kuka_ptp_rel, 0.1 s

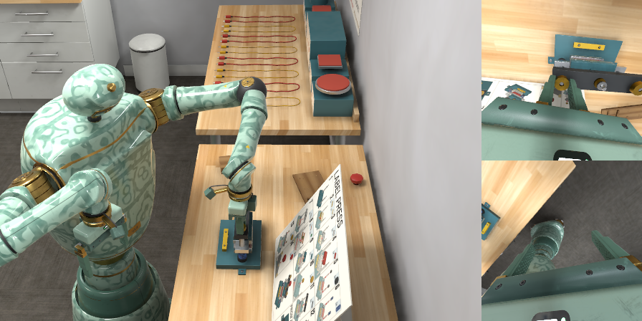R joints 126 64 -85 124 -115 137 -167, 360 -278 1143, 0 0 -100, 0 -100 0, 110. L joints 115 31 -112 106 126 -87 119, 467 127 959, 0 0 -100, -38 92 0, 25. Torso joints 299. Base. Camera 1171 -887 2147, -45 65 -61, 84 55 -3

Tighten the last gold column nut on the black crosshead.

L: PTP_REL {A1 -1.29, A2 0.21, A3 1.67, A4 0.00, A5 -0.31, A6 -1.91, A7 -8.94}
L: GRIP(0.1)
